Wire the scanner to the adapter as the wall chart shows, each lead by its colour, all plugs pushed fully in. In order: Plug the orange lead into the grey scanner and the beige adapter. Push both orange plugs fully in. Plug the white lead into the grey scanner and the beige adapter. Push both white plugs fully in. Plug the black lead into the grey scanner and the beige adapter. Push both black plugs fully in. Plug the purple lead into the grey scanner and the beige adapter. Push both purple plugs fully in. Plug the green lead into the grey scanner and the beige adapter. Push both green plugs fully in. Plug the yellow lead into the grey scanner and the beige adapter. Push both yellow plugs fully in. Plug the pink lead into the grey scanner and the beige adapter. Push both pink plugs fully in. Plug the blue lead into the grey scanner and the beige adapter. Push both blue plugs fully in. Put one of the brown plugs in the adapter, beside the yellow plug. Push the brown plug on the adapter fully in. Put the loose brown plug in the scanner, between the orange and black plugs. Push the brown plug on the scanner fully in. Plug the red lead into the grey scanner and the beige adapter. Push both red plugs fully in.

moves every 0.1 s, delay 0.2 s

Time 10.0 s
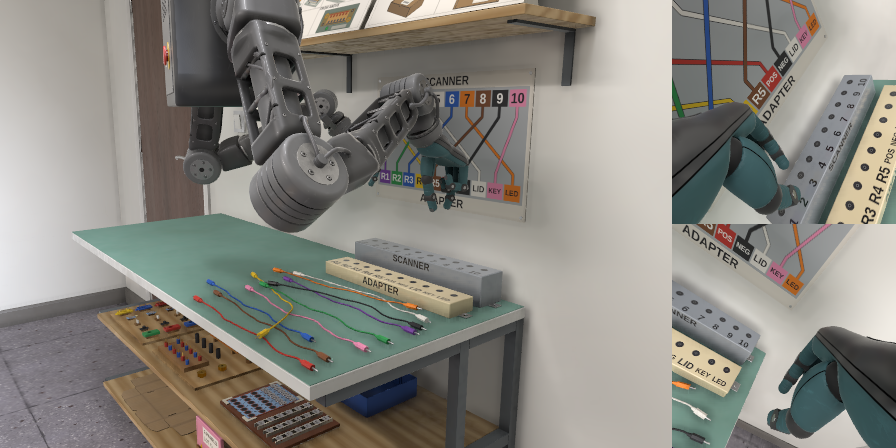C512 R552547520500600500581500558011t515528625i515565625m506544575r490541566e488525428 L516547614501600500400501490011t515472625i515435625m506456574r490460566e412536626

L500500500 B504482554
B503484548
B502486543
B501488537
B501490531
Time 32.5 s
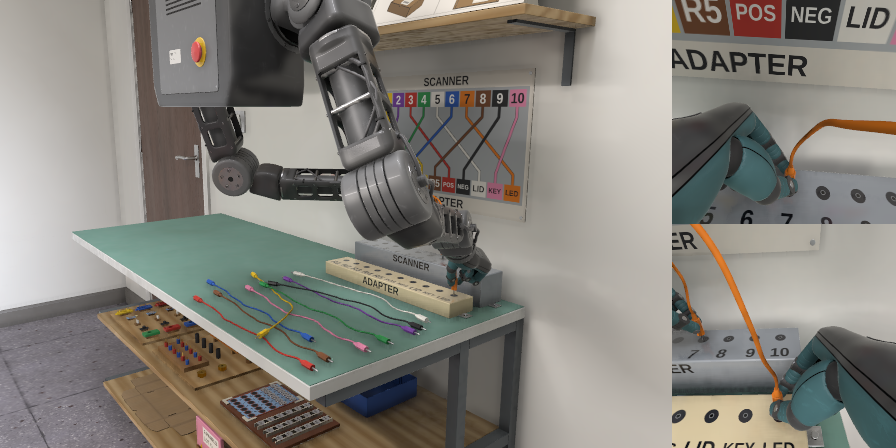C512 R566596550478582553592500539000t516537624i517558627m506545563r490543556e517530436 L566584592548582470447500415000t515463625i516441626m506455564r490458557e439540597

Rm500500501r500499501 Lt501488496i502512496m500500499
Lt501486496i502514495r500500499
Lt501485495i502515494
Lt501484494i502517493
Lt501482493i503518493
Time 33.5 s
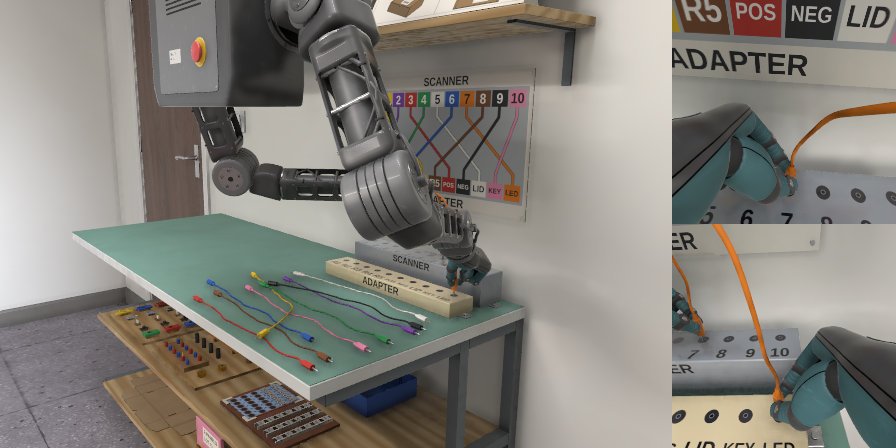C512 R566597550478582553592499539000t515537624i516558627m506545563r490543556e517530437 L566584592548582470447500415000t515463625i516441626m506455563r490457556e439540597

Lt501486495i502514495
Rt501510497i502488496 Lt501485495i502515495
Rt501512496i502486495 Lt501483494i503517494
Rt502514496i503485495 Lt501482493i503519493
Rt502516494i503484494m500500499
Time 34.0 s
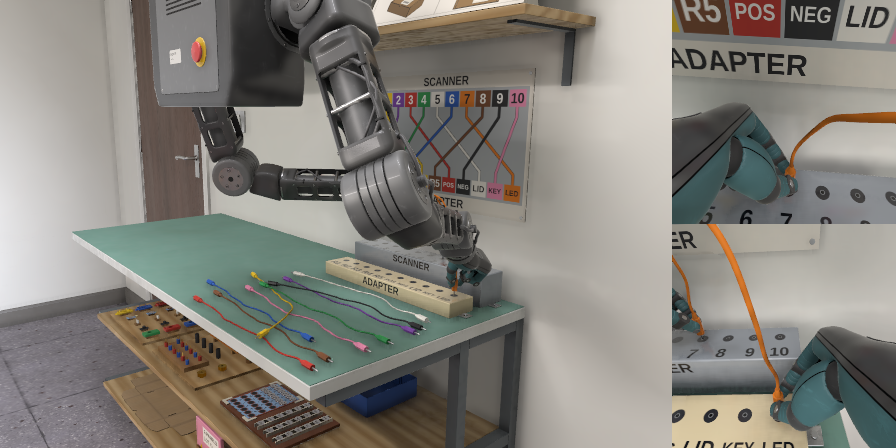C512 R566597550478582553592499539000t515537624i516558627m506545563r490543556e517530436 L566584592548582470447500415000t515462625i516441626m506455563r490457556e439540597

Rt502518493i503481493r500501499
R498501499501500497500t502519493i503480493 L499502500
R497502499502500495500 L498503500
R496503499t501518493i503480492 L498504500
R498505499 L499505500
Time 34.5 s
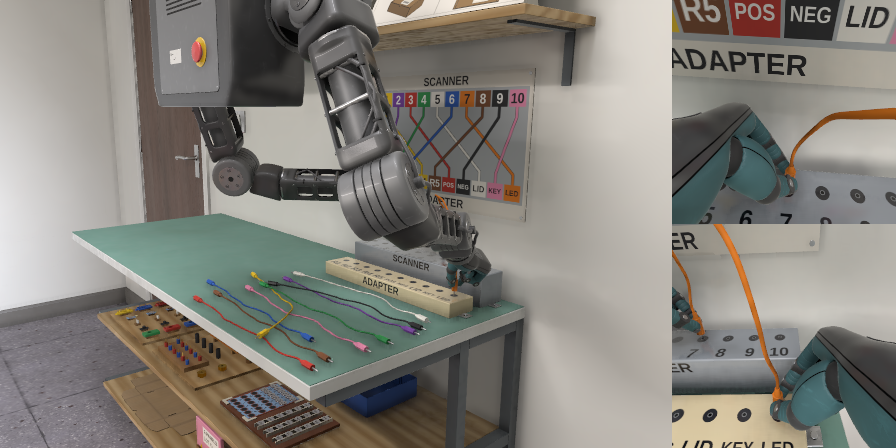C512 R566597550481582554592495539000t516538624i518558627m506545563r490544556e515531436 L566585592549582470447500415000t515462624i516441626m506455563r490457556e438540597

R500506499 L499506499
R498506499500500500500 L498507499
R498504500 L498506499
R499503499
R499501499 L499502499
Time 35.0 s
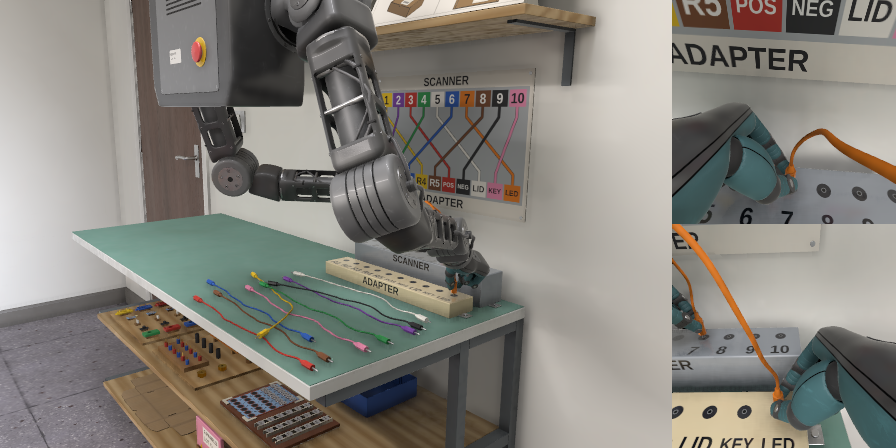C512 R565598550482582555592494539000t515538624i516558627m506545563r490544555e514531437 L566586592549582470447500415000t516462624i516441626m506455563r490457556e438540596

R499500500 L499501500
hold
hold
Rt502512496i502486495
Rt501507498i501491498 Lt501488496i503514495
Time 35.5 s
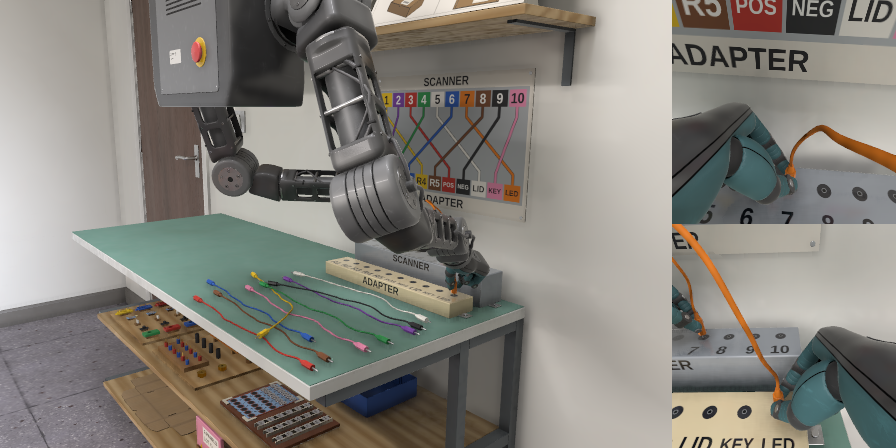C512 R565598550482582555592494539000t515537624i516558627m506545563r490544555e514531437 L566586592549582470447500415000t515462624i516441626m506455563r490457556e438540596

R501500500t500502499i500497499 L500501500t500496499i501504499
Rt500499500i500501500 L501500500t500501500i500499500
Rt500497500i500503500 Lt500503500i499497500
Rt500496500i499506499m500500501 Lt500506500i499495500m500500501
Rt500494500m500500502r500498504 Lt500506499i499496499m500499504r500502505
R500498500t500497500i500502499m500498507r500497506 L501498500t500504500i500499500m500501504r500503506
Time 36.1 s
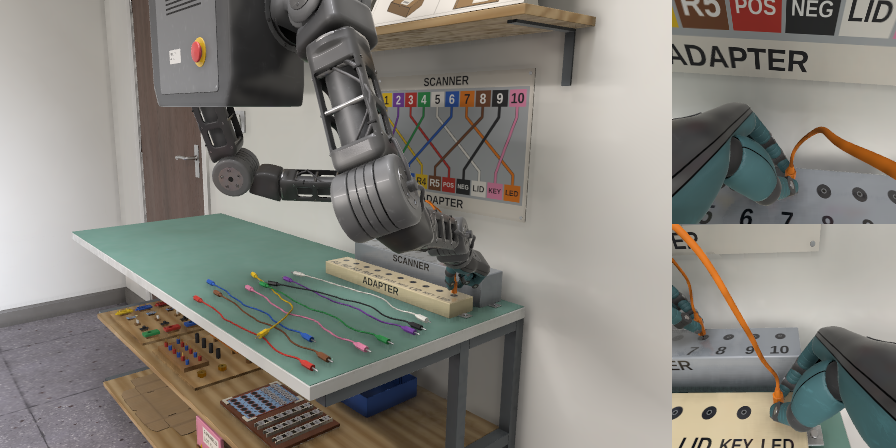C512 R566598550482582555592494539003t515534624i516561627m506545563r490544555e514531437 L566586592548582470447500415003t515465625i516439626m506455563r490457556e439540596

R500491502498500503500m500498508r500498507e512495497 L501492500t500501500i500501500m500501507r500502507
R500486502497499506500i500499500m500500505r500499506e518492495 L501488500m500500504r500501505
R501490502i500499500m500501504e512494497 L502491500m500499504r500500504
Rm500500502r500500502e504498499 Lm500500502
Rm500500502r500500501 Lm500500502
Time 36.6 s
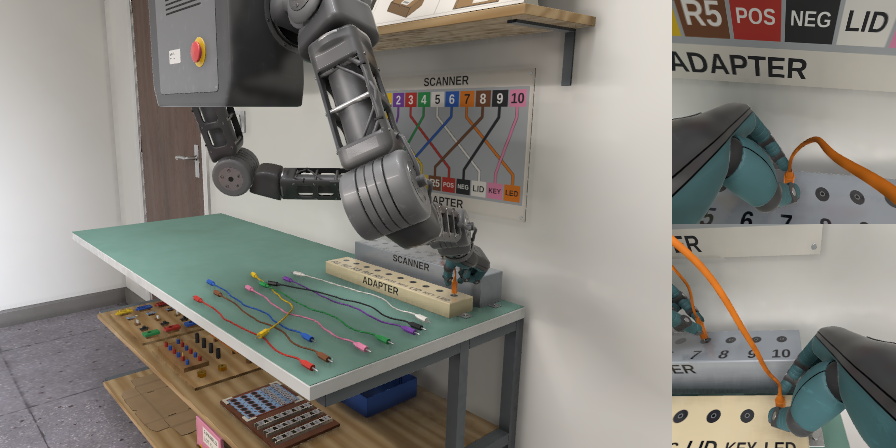C512 R566594550477582552592500540008t515531624i515564626m506544571r490540564e519529436 L566582592549582470447500415008t515469624i515437626m506456570r490460564e439539597

Rm500500502 Lm500500502
Rt500504500i500494500r500500501 L500500500t500495500i501506500m500501502
R500500499
Rt500504500i501493500 L499501500t500495500i501507500
Rt500504500i501493499 L499501500t500495500i501507500
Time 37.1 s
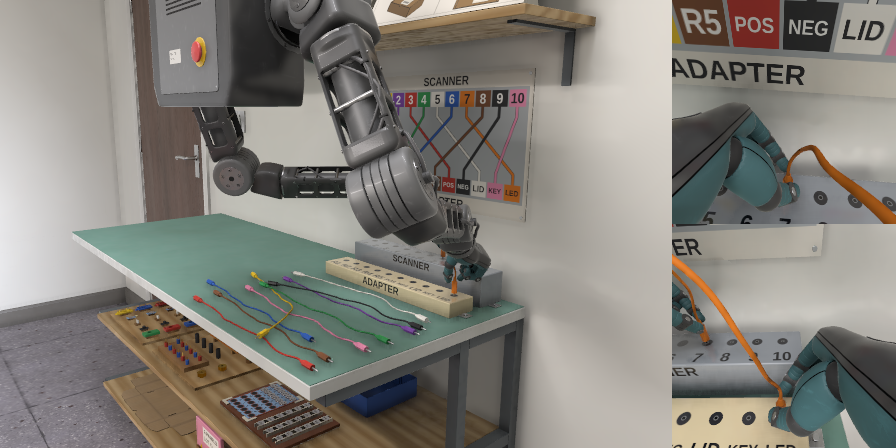C512 R565594550477582552592500540006t515532624i515562626m507544574r490540566e519529436 L566582592548582470447500415006t515468624i516439626m507456573r490460566e439539597

Rt500504500i501493499 Lt500495500i501506499
Rt500504500i500498500 Lt500497499
Rt500503499i501495499 Lt500492496i501509496m500500498r500500499
Rt501511496i502487495m500500498r500500498 Lt501484495i502517494m500500497r500500497
Rt502517493i504480492m500500497r500500497 Lt501483494i502518493m500500497
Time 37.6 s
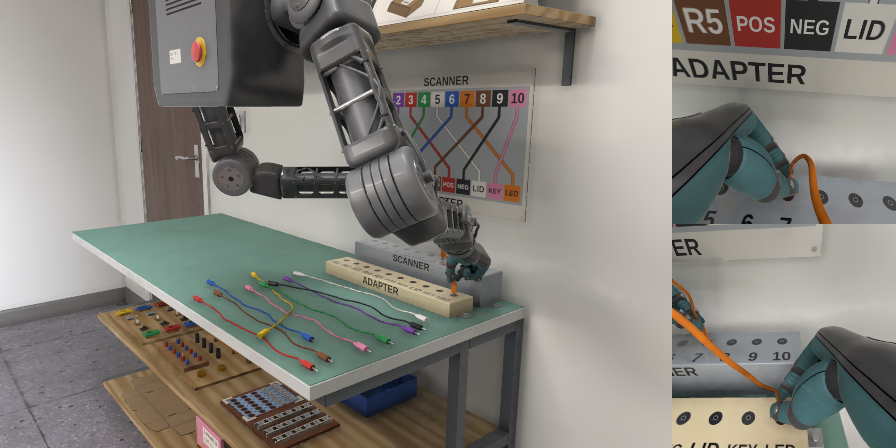C512 R565594550477582552592500540000t515536625i516555626m506544574r490541566e519529435 L566582592548582470447500415000t515463625i517445626m507457574r490460566e439540597

R499503499t502518493m500500497r500500497 L499503500m500500497r500500497
R499505499m500500497r500500497 L499506499t502482493i504519492m500500497r500500497
R498506498m500500497r500500497 L498508499500500500500t502483494i503517493m500500497
R497507497m500500497r500500497 L496509499t502482493i504519492m500500497r500500497
Rt501517494m500500497r500500497 Lt501481493m500500497
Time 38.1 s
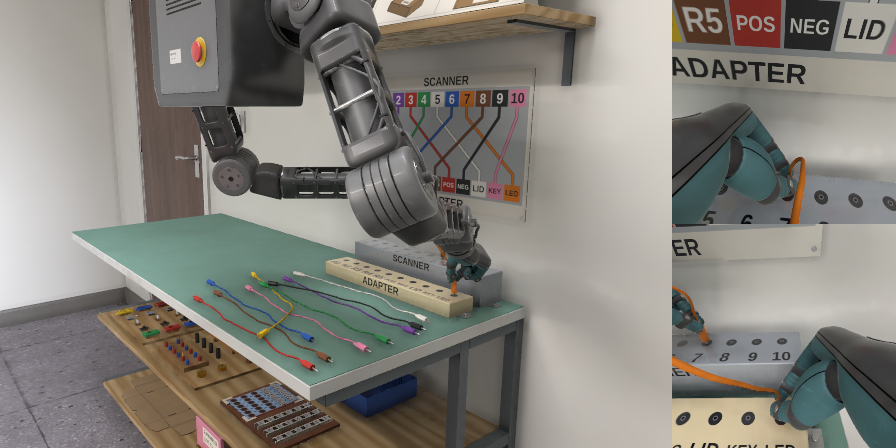C512 R566594550477582553592500540000t516537624i516553626m507544570r490541562e519529435 L566582592549582470447500415000t515463624i516447626m507457569r490460561e438540597

R497507497 Lt501481493m500500497r500499497
Rm500500497r500501497 Lm500500497
hold
Rm500500497 L496508498m500499498r500499499
R495508496m500501498r500501499 L494510498
